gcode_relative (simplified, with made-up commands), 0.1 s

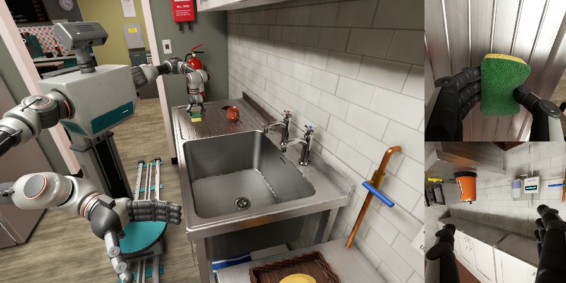R 748 -483 504, 98 -3 -17, 3 100 0, 126, tips 0 -76 145, 23 74 147, 0 74 147, -23 74 147. L 348 426 347, 0 0 -100, -78 -62 1, 36, tips 0 32 145, 23 -22 147, 0 -22 147, -23 -22 147. Base. Camera 987 -668 886, -38 77 -51, 91 41 -6

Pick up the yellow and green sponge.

T2 G91 G1 X3.4 Y11.0 Z0.0 A0.0 B0.0 C3.4 S24.0
T2 M100 (thumb) 0.0 1.3 0.9
T2 M100 (index) 0.0 -0.6 0.9
T2 M100 (middle) 0.0 -0.6 0.9
T2 M100 (ring) 0.0 -1.7 0.8
